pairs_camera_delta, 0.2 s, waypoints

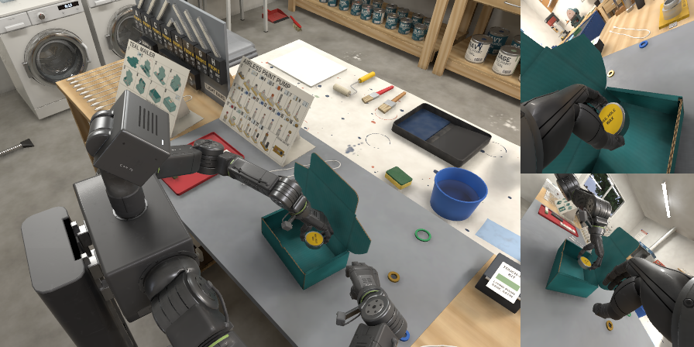R 226 274 1000, -1 41 91, -4 -91 41, 34, tips 13 16 104, 17 62 105, 4 62 105, -10 63 102, -23 64 92. L 162 196 1203, -1 73 69, -100 -6 4, 50, tips 13 -7 105, 18 -71 105, 3 -69 105, -10 -63 102, -23 -65 92. Base. Camera 1089, 0 -72 -69

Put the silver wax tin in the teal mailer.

R: position x=+0 y=+0 z=+0 grip=-1 thumb thumb_x=-1 thumb_y=+0 thumb_z=+0 middle middle_x=+0 middle_y=+0 middle_z=+0 ring ring_x=+0 ring_y=-1 ring_z=-1 little little_x=-1 little_y=+0 little_z=+1 | L: position x=+15 y=+53 z=+44 rotation rx=+0.1 ry=+1.0 rz=-0.4 grip=-15 thumb thumb_x=+1 thumb_y=-21 thumb_z=-3 index index_x=-1 index_y=+13 index_z=-2 middle middle_x=+0 middle_y=+9 middle_z=-2 ring ring_x=+0 ring_y=+0 ring_z=+0 little little_x=+0 little_y=+0 little_z=+0 | base forward=+0 left=+0 turn_left=+0.0
